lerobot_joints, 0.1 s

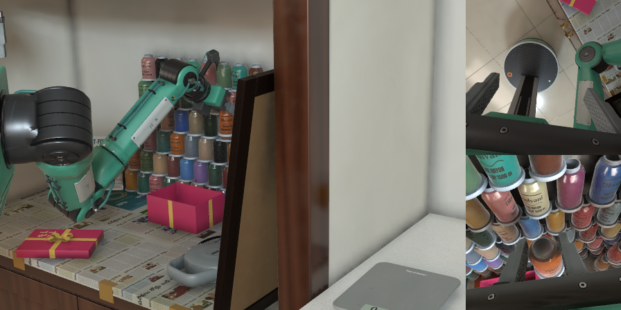R joints 52 -4 42 98 -36 -75 -10, 668 -615 325, 54 -61 -58, -75 -66 0, 39. L joints 127 12 -86 96 -53 97 -92, 421 -52 543, 0 0 -100, 0 -100 0, 110. Torso joints 699. Camera -1233 -388 775, 95 -12 -28, -13 -99 -3
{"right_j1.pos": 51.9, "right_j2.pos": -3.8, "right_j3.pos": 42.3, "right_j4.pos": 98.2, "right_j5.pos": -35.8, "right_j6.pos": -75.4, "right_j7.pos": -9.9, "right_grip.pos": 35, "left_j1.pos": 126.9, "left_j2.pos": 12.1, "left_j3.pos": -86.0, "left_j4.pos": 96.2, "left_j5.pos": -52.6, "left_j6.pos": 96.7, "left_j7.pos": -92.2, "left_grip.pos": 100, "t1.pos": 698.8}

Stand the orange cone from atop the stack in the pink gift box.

{"right_j1.pos": 48.0, "right_j2.pos": -6.6, "right_j3.pos": 42.1, "right_j4.pos": 96.7, "right_j5.pos": -35.1, "right_j6.pos": -70.7, "right_j7.pos": -7.5, "right_grip.pos": 27, "left_j1.pos": 126.9, "left_j2.pos": 12.1, "left_j3.pos": -86.0, "left_j4.pos": 96.2, "left_j5.pos": -52.6, "left_j6.pos": 96.7, "left_j7.pos": -92.2, "left_grip.pos": 100, "t1.pos": 698.8}
